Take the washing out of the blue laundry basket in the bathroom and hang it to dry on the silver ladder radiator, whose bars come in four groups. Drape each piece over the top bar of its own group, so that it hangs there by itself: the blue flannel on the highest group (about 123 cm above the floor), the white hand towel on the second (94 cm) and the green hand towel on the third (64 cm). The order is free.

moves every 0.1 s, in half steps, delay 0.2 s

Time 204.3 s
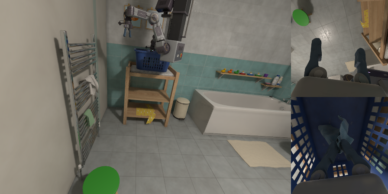C524 R532543731490598520468478592002e590473718 L462495582500600500553500585072e519451574

R483368503526472518500
R480368501528470519500
R478368500528470519500
R478368500528472519500
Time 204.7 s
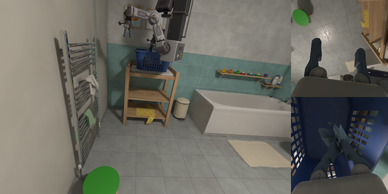C524 R530520732477592532457461581002e597463711 L462495582500600500553500585072e519451574

R479368498528472519500
R479368498528472519500e525478471
R478368497528470519500e520482475
R479374498526472518500
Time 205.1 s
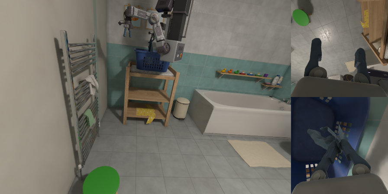C524 R527497732460582541449443565002e604457705 L462495582500600500553500585072e519451574

R482388498525474517500
R487414498520482514500
R489442498513488509500
R493470500507494505500
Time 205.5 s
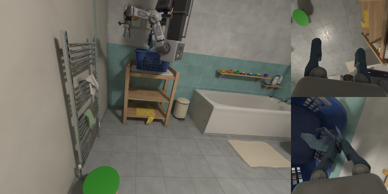C524 R524477732447572544447431548002e607453700 L462495582500600500553500585072e519451574

hold
hold
R500500500
hold
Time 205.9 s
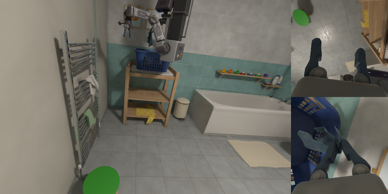C524 R522470731441567545447426541002e607452698 L462495582500600500553500585072e519451574

hold
hold
B500502501
B502507504
